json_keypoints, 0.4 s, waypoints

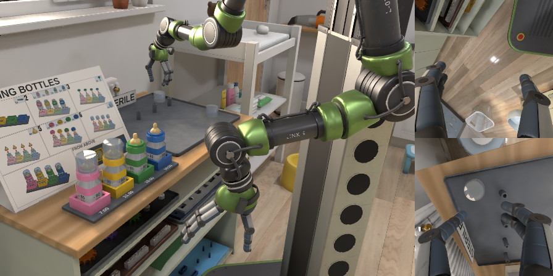R 329 -739 108, 0 1 -100, -69 72 1, 60, tips 0 -39 145, 12 38 146, -12 38 146. L 258 218 23, 30 0 -95, -95 0 -30, 126, tips 0 75 145, 12 -74 147, -12 -74 147. Base. Camera 429 911 592, -18 -89 -41, -98 17 5
{"right": {"points": [328.5, -741.0, 228.0, 356.5, -768.4, 107.7, 300.9, -710.3, 108.3], "thumb": [0.0, -39.3, 145.3], "index": [11.5, 38.1, 146.4], "middle": [-11.5, 38.2, 146.2]}, "left": {"points": [221.2, 218.6, 137.8, 188.1, 218.5, 1.3, 327.3, 218.0, 45.6], "thumb": [0.0, 75.2, 145.4], "index": [11.5, -74.1, 146.5], "middle": [-11.5, -74.1, 146.5]}, "base": [0.0, 0.0, 0.000]}

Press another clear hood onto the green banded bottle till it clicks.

{"right": {"points": [322.1, -775.1, 202.6, 347.3, -805.7, 82.3, 296.4, -742.9, 82.9], "thumb": [0.0, -39.1, 145.3], "index": [11.5, 37.6, 146.4], "middle": [-11.5, 37.6, 146.2]}, "left": {"points": [221.3, 218.8, 137.7, 188.0, 218.7, 1.2, 327.3, 218.2, 45.5]}, "base": [-0.1, 0.0, 0.000]}
